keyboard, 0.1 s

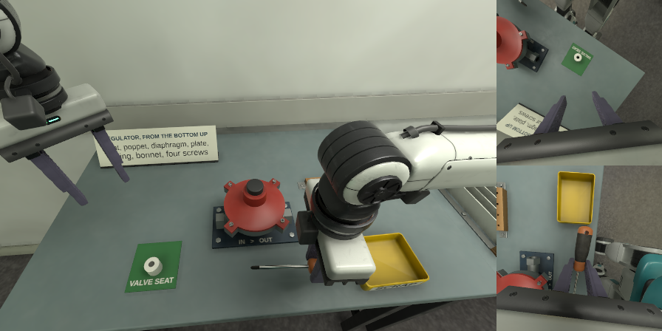R 120 402 142, 6 100 0, 2 0 -100, 26. L -267 311 252, 0 100 0, -71 0 -70, 64. Base. Head 0 46. Camera 489, 0 72 70, 100 0 0

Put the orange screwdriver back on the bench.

R> a18 f13 s1 x26
